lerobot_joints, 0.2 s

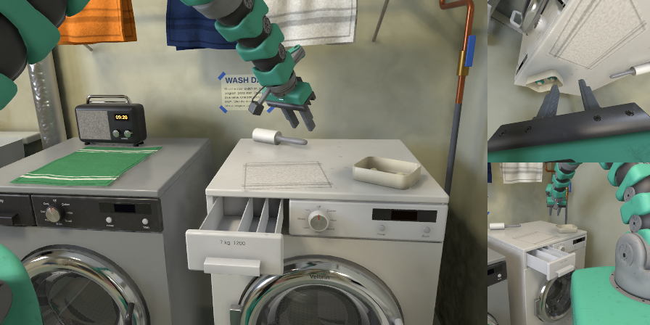R joints -16 16 -5 17 -2 9 15, 771 267 1020, 59 14 -80, -20 98 3, 38. Torso joints 351. Camera 140 -446 1221, 52 80 -30, 84 -55 -3
{"j1.pos": -16.0, "j2.pos": 16.3, "j3.pos": -4.7, "j4.pos": 17.1, "j5.pos": -1.6, "j6.pos": 8.6, "j7.pos": 15.1, "grip.pos": 35, "t1.pos": 351.1}

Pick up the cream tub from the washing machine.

{"j1.pos": -14.1, "j2.pos": 18.2, "j3.pos": -4.4, "j4.pos": 17.1, "j5.pos": -3.3, "j6.pos": 3.6, "j7.pos": 12.4, "grip.pos": 35, "t1.pos": 351.1}
